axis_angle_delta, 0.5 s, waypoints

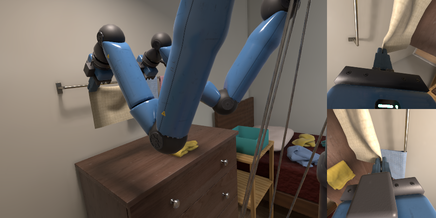R 568 46 540, 79 0 -61, 61 0 79, 7. L 568 249 541, 79 0 -62, -62 0 -79, 2. Base. Camera -98 546 558, 70 -69 -18, -71 -70 -10

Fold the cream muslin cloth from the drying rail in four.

right position: -0.2 -0.6 -6.8; rotation: 0.03 1.00 -0.01 4.9; gripper: 0.5
left position: -0.1 -0.7 -6.7; rotation: -0.01 1.00 0.01 4.7; gripper: 0.0
base: 0.0 0.0 0.0
